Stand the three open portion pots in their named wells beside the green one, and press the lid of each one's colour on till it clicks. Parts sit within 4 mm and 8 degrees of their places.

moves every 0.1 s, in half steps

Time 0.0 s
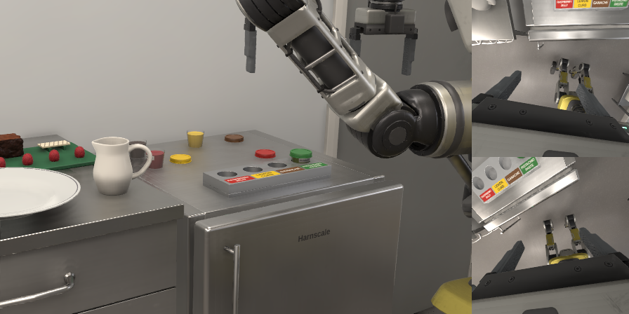C516 R576562623500600500594500535110e646520633 L523556585500600500594500535110e513516516

hold
B500500502
B501500507
B502500515
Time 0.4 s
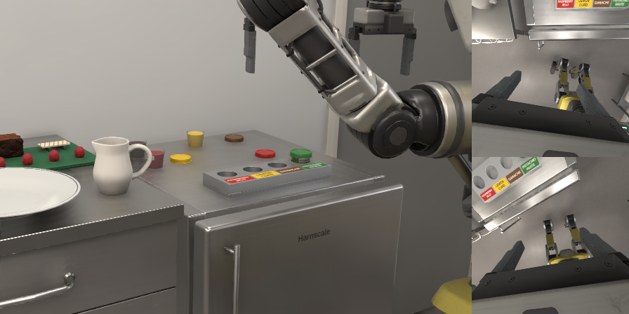C516 R575562623500600500593500537110e646520634 L523556584500600500593500537110e513516515

B502500523
B503500530
B504500536
R498500499 L498500499 B504500543
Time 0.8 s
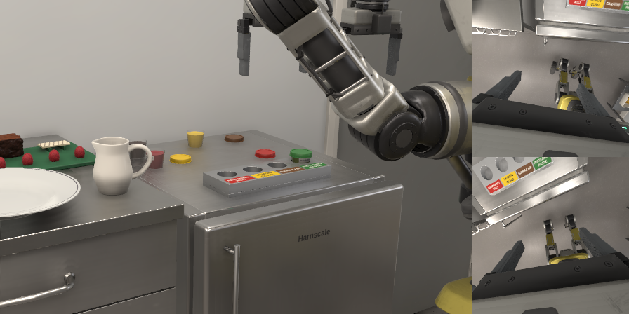C516 R567562620500600500589500546110e638520637 L519556576500600500589500546110e516516507

B505500549
B506501555
L500500500 B506501560
B506500565
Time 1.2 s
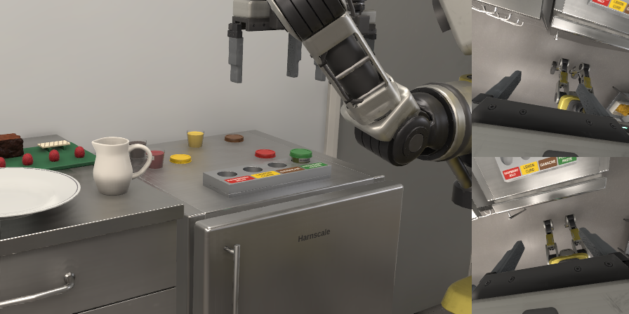C516 R554563612500600500580500561110e621520641 L514556560500600500580500561110e523517493

B507500570
B507500573
B508501576
L501500498 B508501579
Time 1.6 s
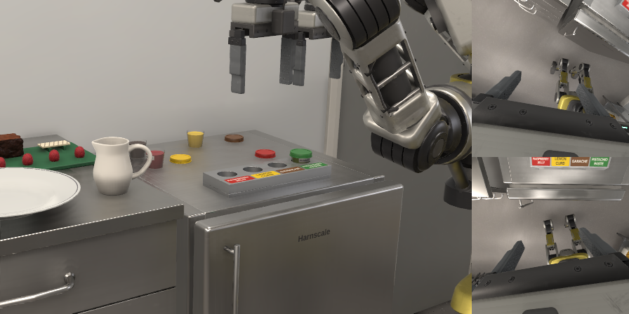C516 R540562598500600500564500577110e599520643 L513556539500600500564500577110e536517476

B508501581
B508500581
B508500581
R500500500 B508501582
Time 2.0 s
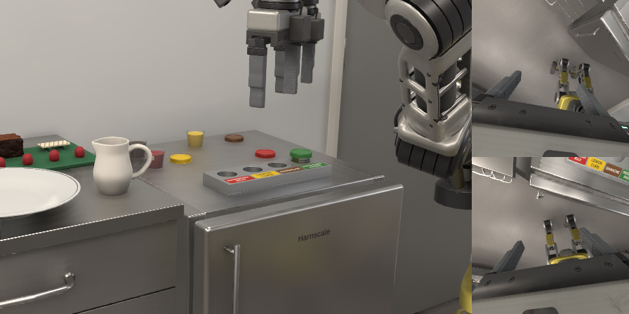C516 R528562581500600500542500591110e574520638 L517556517500600500542500591110e556517461

B508501581
B508501579
B508500577
B508500574
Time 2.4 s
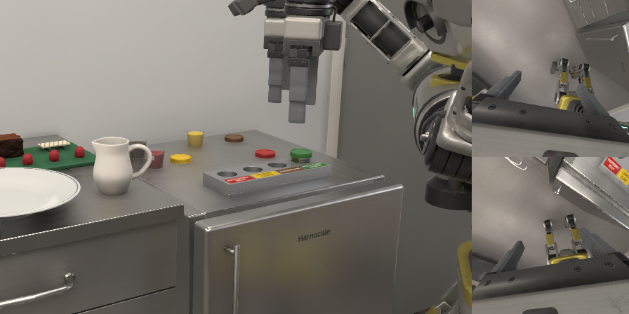C516 R521562561500600500519500598110e552520628 L526556496500600500519500598110e577517452

B507500570
B506501566
B506501561
B506500556
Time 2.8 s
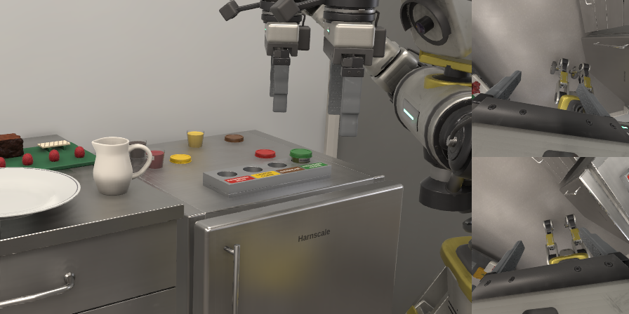C516 R519562544500600500499500600110e535520615 L537556482500600500499500600110e597517448

B505500551
L499500502 B505500545
B504500538
B503500531
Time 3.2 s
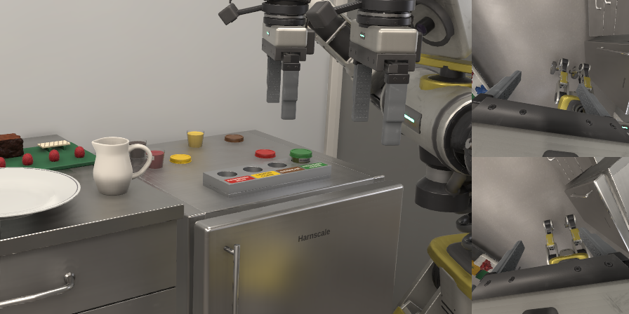C516 R520563533500600500486500599110e526520605 L545556474500600500486500599110e610517448

R499500502 B502500524
B502500517
R499500502 L497500501 B501500509
hold
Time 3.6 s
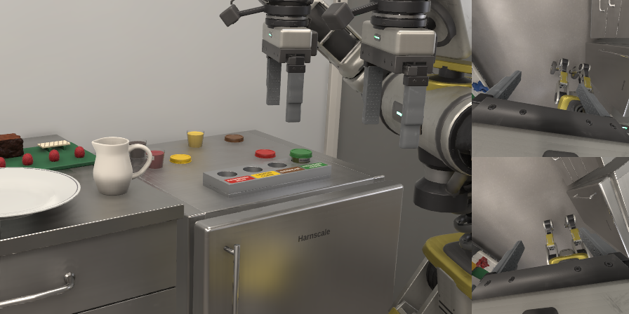C516 R520562530500600500482500598110e522520601 L548556471500600500481500598110e615517449

hold
hold
hold
R488508530501506503460
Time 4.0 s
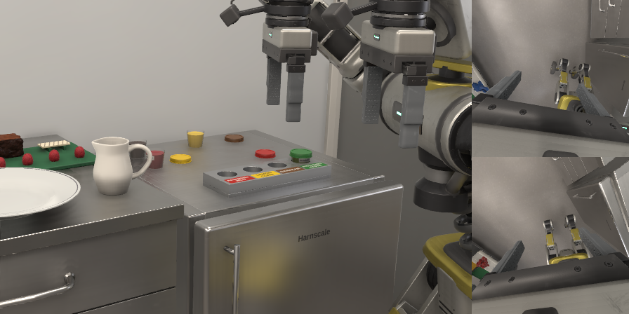C516 R520563530500600500482500598107e522520601 L548556471500600500482500598110e615516449

R475518561502512505460
R464524581502516505469
R461526588502518505500e496510583
R460528592504520506500e502512585
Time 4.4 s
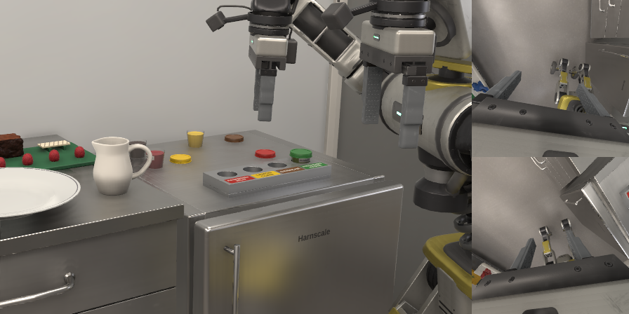C516 R512568549495600502495498600061e521521617 L548556471500600500482500598110e615517449

R459528593504520506500e505516582
R461528594504520506500e508520581
R461526594504520506500e511522578
R461526594504520506500e514524575
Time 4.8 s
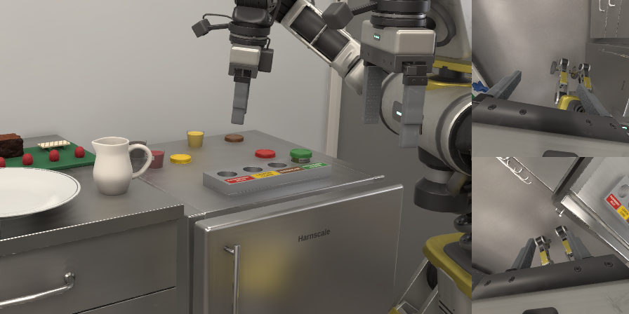C516 R503574570491599505511496599061e522526635 L548556471500600500482500598110e615517449

R459528593504518506500e518528572
R459528593504518506500e522530568
R461528594504520506500
R461526594503520508500
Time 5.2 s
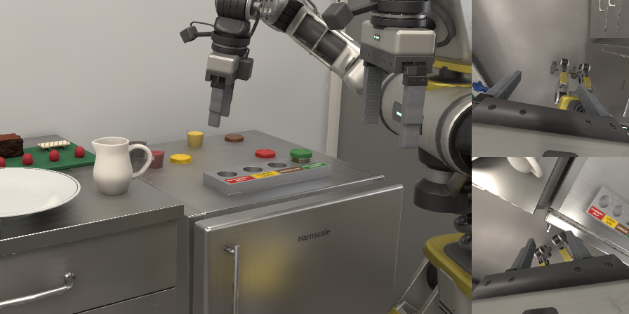C516 R495581591488599509526494597061e527533651 L548556471500600500482500598110e615517449

R459528593503520508500
R459528593504520506500
R461528594504518506500e529530545
R461526594504518506500
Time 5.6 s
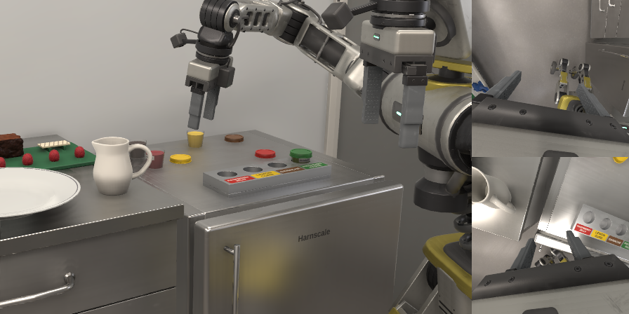C516 R486587612485598513540494592061e533541662 L548556471500600500482500598110e615517449

R462526592503520508500
R462528592504520506500
R459526593504520506500
R461528594503520508500
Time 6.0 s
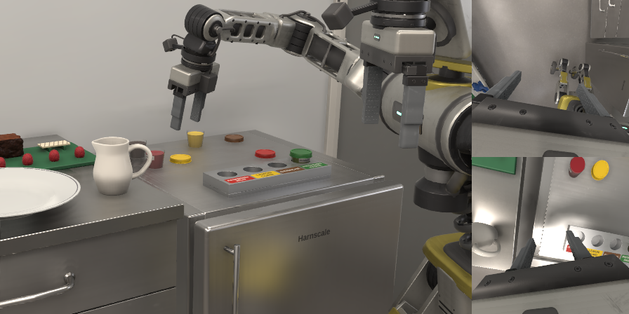C516 R477593633483597518554494584061e539549670 L548556471500600500482500598110e615517449

R461528594505520509500
R461526594506518507500e516514513
R462526592504518506500
R462526592503520508500
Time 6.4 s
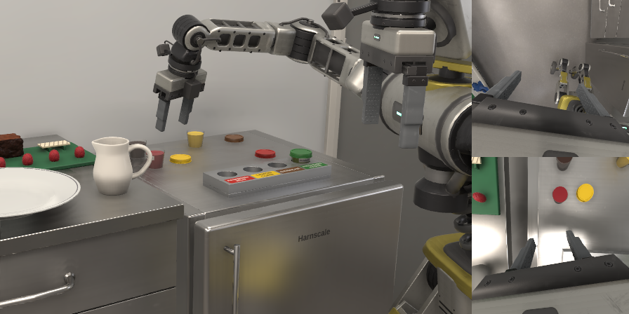C516 R468599653481595524566494575061e542553673 L548556471500600500482500598110e615517449

R461528594503520508500
R459528593504520506500
R459528593504520506500
R460526592503518508500
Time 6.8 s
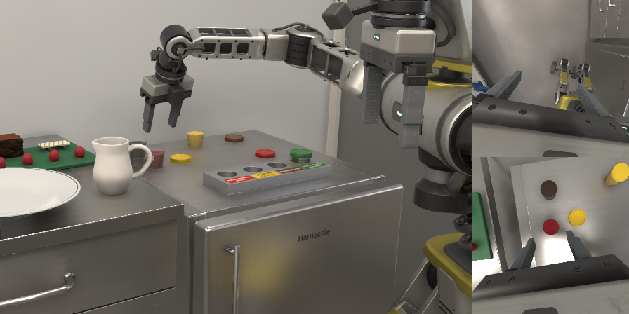C516 R460606675481594529577496564061e541556673 L548556471500600500482500598110e615517449

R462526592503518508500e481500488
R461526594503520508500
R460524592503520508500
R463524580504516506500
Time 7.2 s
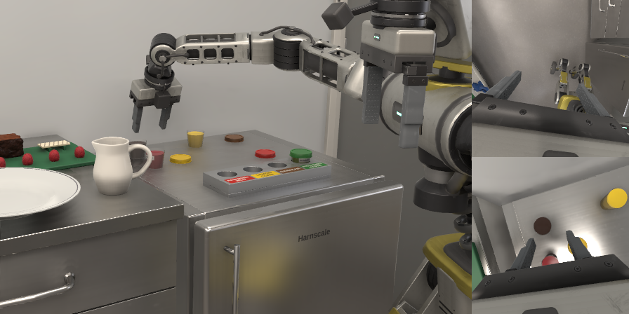C516 R453611693481592533585498553061e535557669 L548556471500600500482500598110e615517449

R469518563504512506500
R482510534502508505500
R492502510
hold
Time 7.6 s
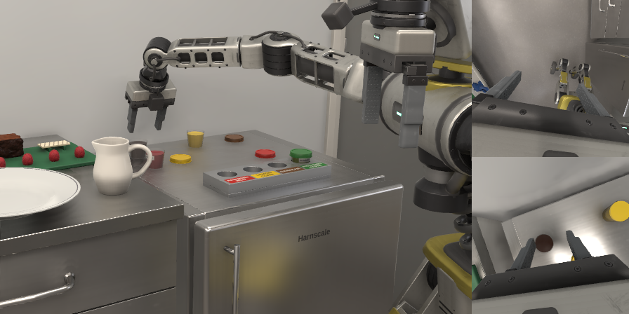C516 R449613703481591536588500548061e529559665 L548556471500600500482500598110e615517449

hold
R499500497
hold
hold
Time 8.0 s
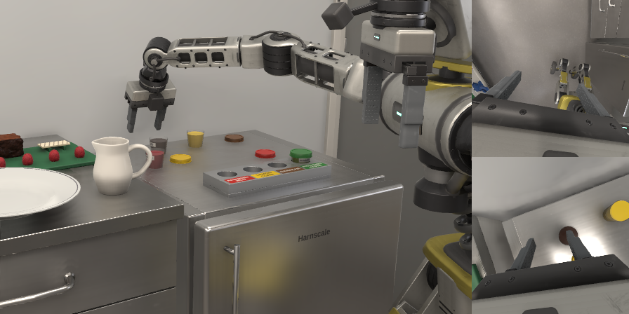C516 R449613702480591536588500548061e529559665 L548556471500600500482500598110e615517449

hold
hold
R519502512500500500496
R541504526
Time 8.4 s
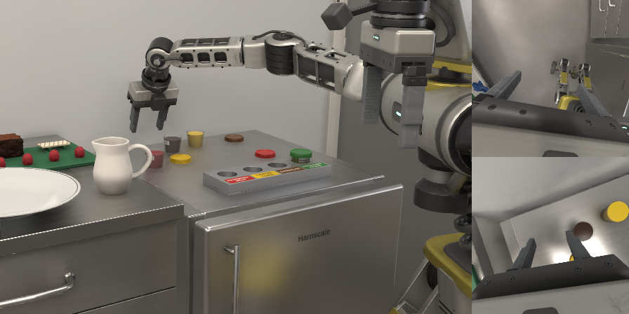C516 R451614704480591536588500548057e531559666 L548556471500600500482500598110e615517449

R560508538498500499500
R566514540
R552528530
R532540517
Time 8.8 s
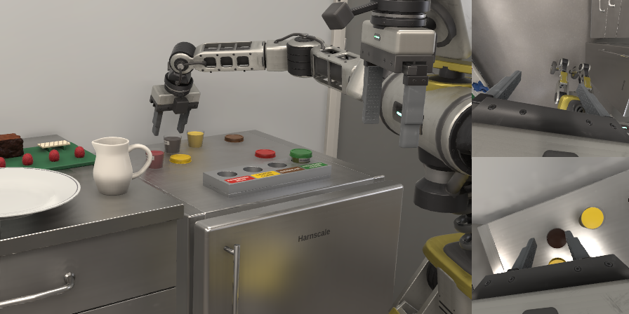C516 R464618711481591535588500548057e544561675 L548556471500600500482500598110e615517449

R514536508
R505530504
R498530504
hold
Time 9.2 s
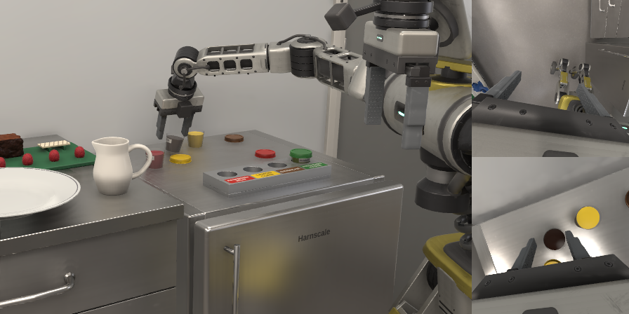C516 R465620711482591537588498548057e545562676 L549556471500600500482500598110e615517449

hold
hold
hold
hold
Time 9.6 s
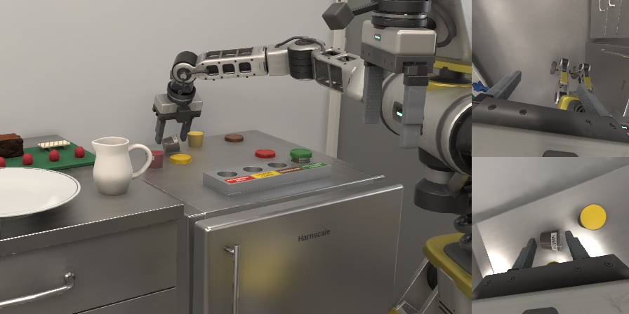C516 R464623712481591536588500548057e545563676 L548556471500600500482500598110e615517449

R500500500
R500498500
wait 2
R500500500
hold
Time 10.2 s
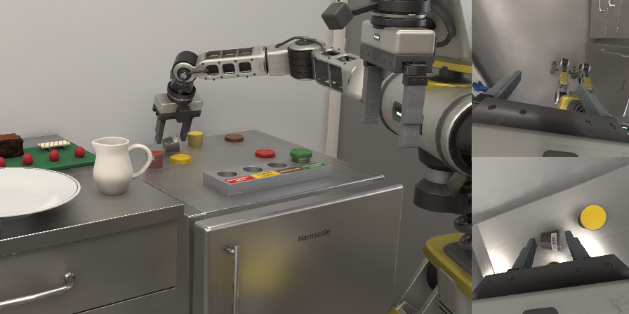C516 R464622712481591535588500548057e545563676 L548556471500600500482500598110e615517449

R502484501500500500504
R505458504500502500500
R517450516496510498500
R539464536491522496500
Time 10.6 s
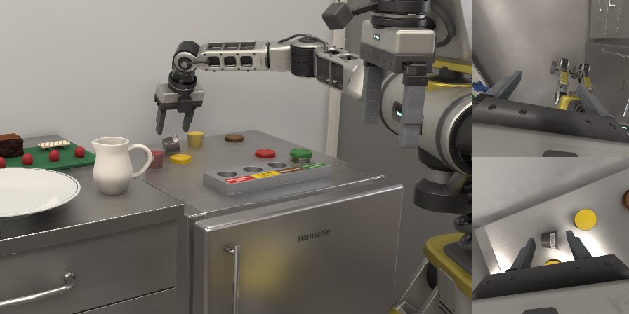C516 R466615713482592535589500545061e546562677 L548556471500600500482500598110e615517449

R557482552489528495500
R562496558488530497500
R559502555488530497500
R554504548491528496500
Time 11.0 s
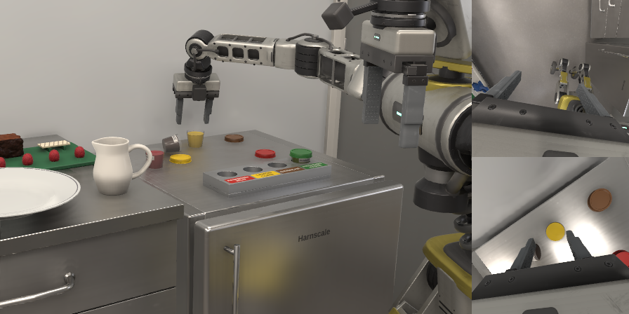C516 R478613724491595530596501527061e549562678 L548556471500600500482500598110e615517449

R537504535495520496500
R517502516
hold
R498498499500500500500
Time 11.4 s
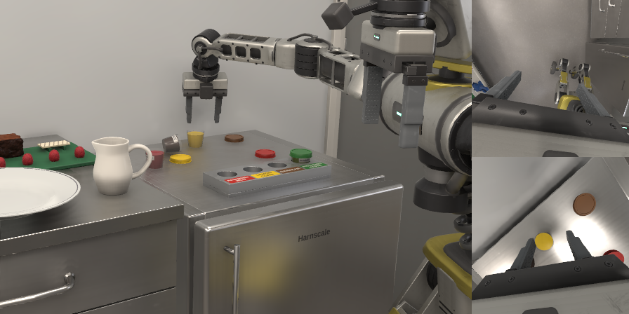C516 R484614730496596527599500515061e548563678 L548556471500600500482500598110e615517449

hold
R500500500
hold
R498502499500500500493
R484510491
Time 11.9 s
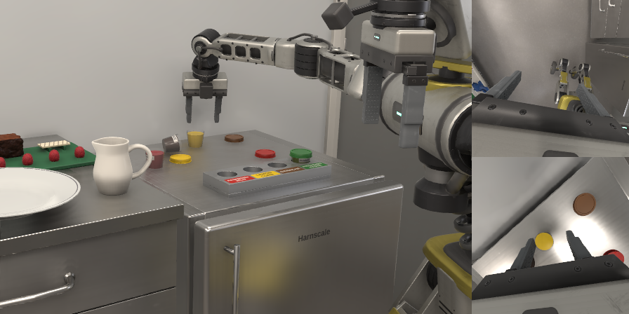C516 R484614730496596527599500515061e548563678 L548556471500600500482500598110e615517449

R474520485
R478532486
R490538494
R498532499
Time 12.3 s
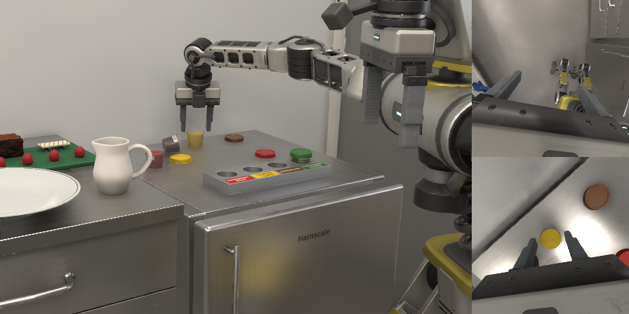C516 R480619727496596527599500515054e544564676 L548556471500600500482500598110e615517449

R498520499
hold
R500502500
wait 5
R500502500
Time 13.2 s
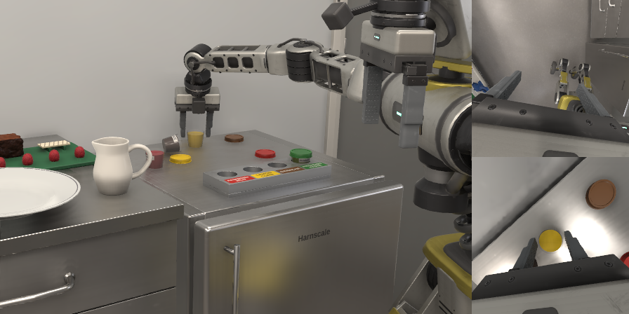C516 R480623727496596527599500515054e544564676 L548556471500600500482500598110e615517449

hold
hold
hold
R500500500500500500497
hold
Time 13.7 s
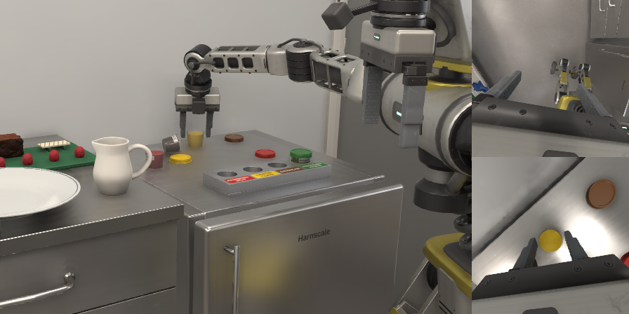C516 R480623727496596527599500515051e544564676 L548556471500600500482500598110e615517449

R500500500500500500497
hold
R500500500500500500497
hold
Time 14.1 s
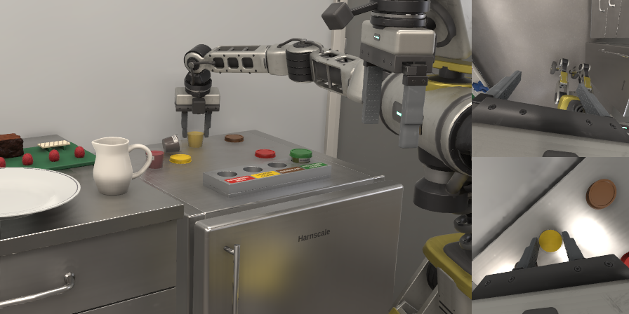C516 R480623727496596527599500515046e544564676 L548556471500600500482500598110e615517449

R500500500500500500497
hold
R502486494500502500500
R509460484500504500500
R519452465500506500500
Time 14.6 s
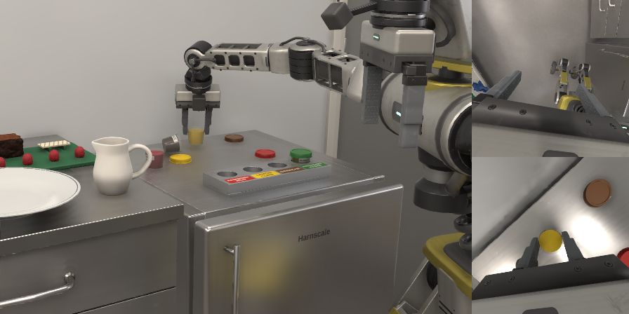C516 R481619726496596527599500514045e546563677 L548556471500600500482500598110e615517449

R534466438500508500500
R543480423500512500500
R547488413500512500500
R549492408498512499500
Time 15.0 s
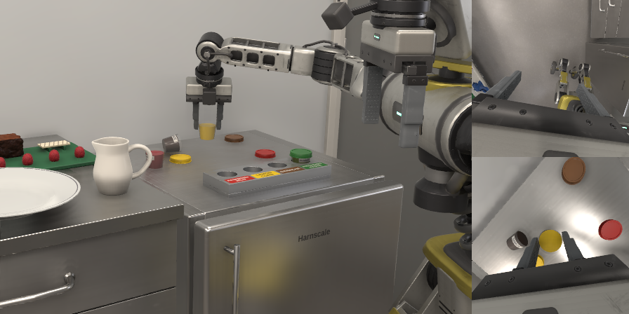C516 R489613710498596528600500506045e561568682 L548556471500600500482500598110e615517449

R550492406498514499500
R549492408498514499500e535526504
R550494406498514499500e525524502
R550496406498512499500e523520501
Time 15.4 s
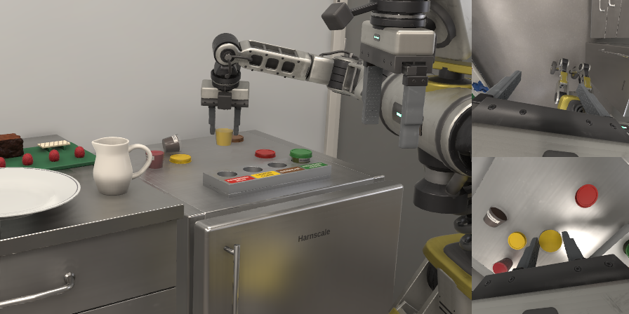C516 R500611689500596528600501496045e570574684 L548556471500600500482500598110e615517449

R550496406499512497500e517514501
R550494406499514497500e506504500
R550494406499514497500e502494501
R548496410499512497500e496492500
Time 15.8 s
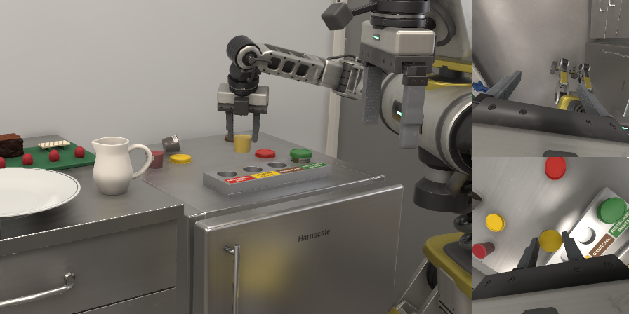C516 R511610669503596528599501486045e572575684 L548556471500600500482500598110e615516449

R542496420496510498500e491486501
R532496439496508498500e491486501
R517498468
R506500492499502497500
